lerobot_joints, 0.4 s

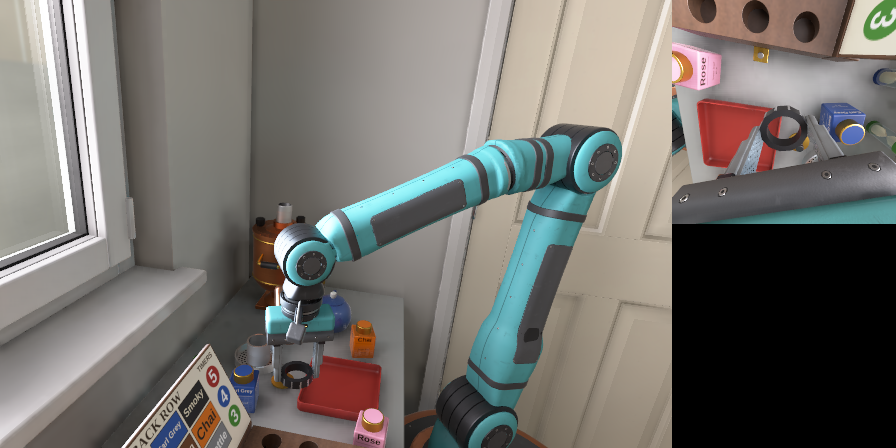R joints -55 -14 127 -1 67 96, 307 346 94, 1 -1 -100, 65 76 0, 56. Camera -66 806 558, 54 -79 -30, -81 -58 8
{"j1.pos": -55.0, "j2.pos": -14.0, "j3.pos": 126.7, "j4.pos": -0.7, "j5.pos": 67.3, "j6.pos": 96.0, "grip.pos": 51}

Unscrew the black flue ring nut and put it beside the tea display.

{"j1.pos": -59.7, "j2.pos": -10.4, "j3.pos": 131.8, "j4.pos": 0.0, "j5.pos": 58.3, "j6.pos": 121.5, "grip.pos": 42}
